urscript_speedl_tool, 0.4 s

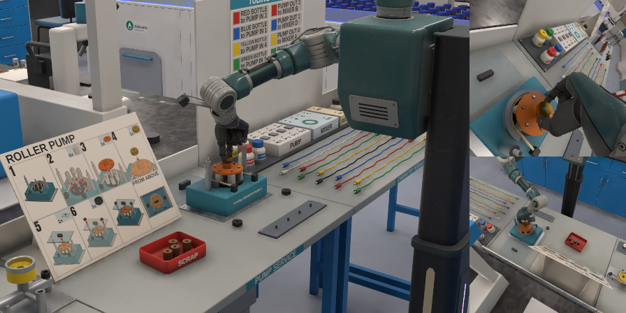R -23 632 1792, 1 100 0, 31 0 95, 14, tips 16 26 124, 15 66 125, 7 45 63, -10 43 56, -22 41 51. Base. Camera 768, 0 33 94, 100 0 0

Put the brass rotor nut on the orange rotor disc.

speedl(in_tool([-0.001, 0.003, 0.002, -0.01, 0.00, -1.36]), a=5)
rq_move(208)
set_thumb([0.001, -0.019, 0.003])
set_index([0.000, 0.018, 0.003])
set_middle([0.000, 0.000, 0.000])
set_ring([0.000, 0.000, 0.000])
set_little([0.000, 0.000, 0.000])
set_base([0.000, 0.000, 0.000])
